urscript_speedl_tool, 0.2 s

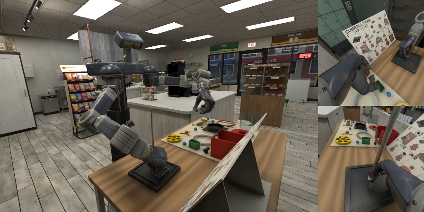R -34 372 538, -14 91 40, 95 1 30, 8, tips 14 35 124, 24 58 125, 7 58 125, -10 40 63, -21 39 57. L 192 210 716, -40 91 -12, -34 -3 94, 13, tips 17 -27 106, 18 -67 107, 6 -44 74, -10 -40 66, -21 -39 60. Base. Camera 1314, -1 22 98, 100 4 0

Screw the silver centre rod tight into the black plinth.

speedl(in_tool([0.003, -0.008, 0.009, -0.76, 0.02, 1.66]), a=5) # right
rq_move(255) # right
set_thumb([0.003, 0.009, -0.006]) # right
set_index([-0.001, -0.012, -0.003]) # right
set_middle([-0.004, -0.009, -0.006]) # right
set_ring([0.000, 0.000, -0.006]) # right
set_little([-0.002, -0.004, -0.005]) # right
speedl(in_tool([0.000, 0.000, 0.000, 0.00, 0.00, 0.00]), a=5) # left
rq_move(220) # left
set_thumb([0.000, 0.000, 0.000]) # left
set_index([0.000, 0.000, 0.000]) # left
set_middle([0.000, 0.000, 0.000]) # left
set_ring([0.000, 0.000, 0.000]) # left
set_little([0.000, 0.000, 0.000]) # left
set_base([0.000, 0.000, 0.00])
